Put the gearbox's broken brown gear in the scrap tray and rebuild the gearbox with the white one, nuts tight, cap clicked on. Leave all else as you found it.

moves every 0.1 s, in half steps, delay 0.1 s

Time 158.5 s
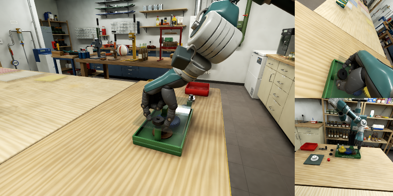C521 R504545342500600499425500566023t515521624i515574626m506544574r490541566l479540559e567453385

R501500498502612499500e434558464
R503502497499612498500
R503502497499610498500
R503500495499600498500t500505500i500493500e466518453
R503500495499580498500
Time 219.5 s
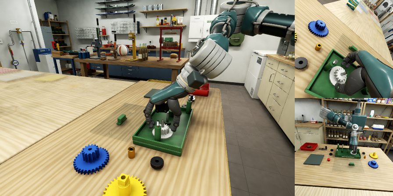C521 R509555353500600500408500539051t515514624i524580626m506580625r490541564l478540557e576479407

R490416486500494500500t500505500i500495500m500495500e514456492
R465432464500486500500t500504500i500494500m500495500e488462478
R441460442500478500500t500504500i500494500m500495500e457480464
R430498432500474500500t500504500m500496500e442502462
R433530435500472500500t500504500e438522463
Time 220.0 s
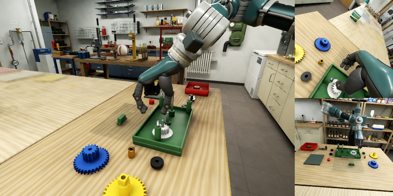C521 R499539344500600500404500528036t515520624i524571626m506572625r490540566l479539559e574470403

R444548447500470500500t500504499i500497499m500498499r500500499e449534472
R460556461498472501500t500501500i500500499m500499500r500501500e461538479
R477552477499478502500t500501500
R491542488501484502500i500501500
R498526494
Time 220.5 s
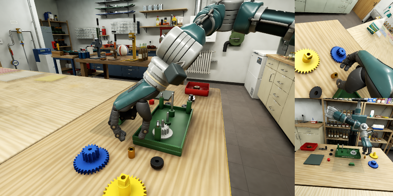C521 R488552334500600500400500504031t515524624i524569625m506570625r490541566l479539559e562477395

hold
hold
hold
R499520496500498500500
R499540496t500503500i500499500m500497500
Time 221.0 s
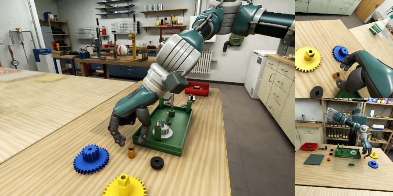C521 R487554333500600500400500502031t515524624i524569625m506570625r490541566l479539559e561479395

R499544496t500505500i500497500m500495500
R501534498
R503518497t499504500i500497500m500495500
Rt499504500i500497500m500495500
R501500498t500504500i500497500m501495500
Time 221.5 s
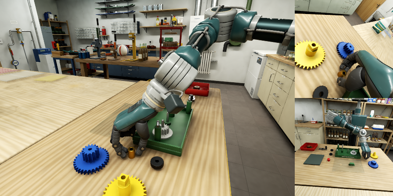C521 R487563333500600500400500501020t515529624i524566625m506564625r490541566l479539559e559485395

Rt500504500i500497500m501495500
Rt500504500i500497500m500495500
Rt500499500i500496501m500499500
hold
Ri500495500
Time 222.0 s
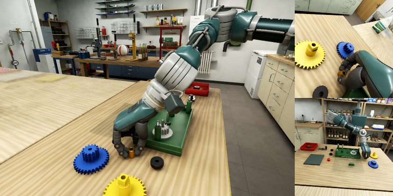C521 R487563333500600500400500501013t515532625i524561626m506559626r490541566l479539559e559485395

Ri500493500
hold
Rt500505499i500499499m500498499
Rt501510497i499499498m499496498r500500498l500501498
R501496498t501509498r500500497
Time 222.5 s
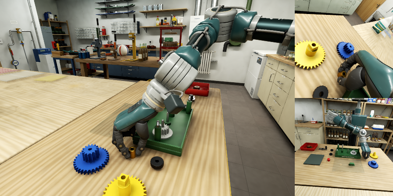C521 R487563333500600500400500501011t515531624i524557626m507559625r490541566l479539559e559485395

R501478498500502500500i499497499m500496499l501500497
R504456499500504500500t501507499i499495499m500495499r500500497l501500498e509470502
R512432507501510502500t501508498i499494498m500495498r500500497l501500498e518456505
R521416517501516502500i499495498l500500498e530450512
R538418531500520500500t501509497r500500497l500500498e543452521
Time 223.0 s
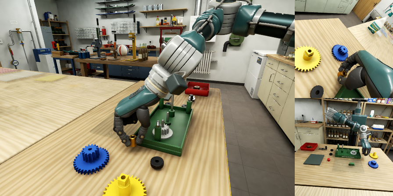C521 R489552335500600500400500507009t515533624i524557625m506558625r490541562l479540556e561479396

R551430542499522498500t501510497l500500498e553460529
R559450550500524500500e559472536
R562472554500524500500t500511497i499495498m500495498r500501497l500501498e560486538
R557498549501524498500t501512496i499494498m500494497e551498534
R546516539501522498500l500501498e533508522
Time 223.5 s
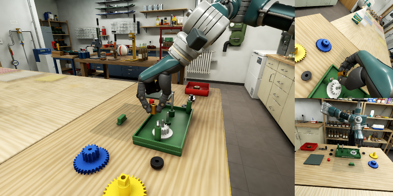C521 R503538348499600499404500528009t515533624i524557625m506558625r490541558l479540553e576470404

R529528523502518499500r500501499l500501499e514512513
R515530510500512500500t501510497m500495498l500501499
R506518500500506500500t500508498i499496499
Rr499501499
R501500498
